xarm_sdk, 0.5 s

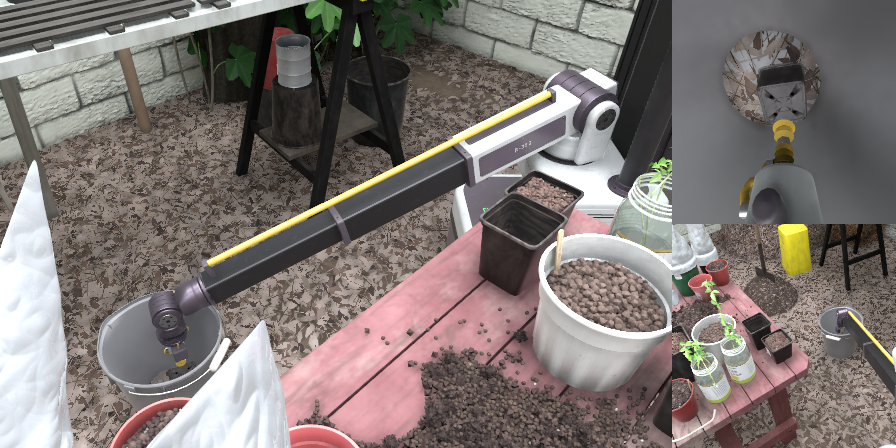R 1017 413 141, 0 0 -100, -84 -54 0, 40. Camera 618 1261 1314, 1 -76 -65, -100 -1 -1
arm.set_servo_cartesian([1017.4, 413.3, 141.2, -179.8, 0.0, -57.5])
arm.set_gripper_position(850)

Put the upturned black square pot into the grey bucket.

arm.set_servo_cartesian([1017.5, 413.3, 267.0, -179.9, 0.0, -57.5])
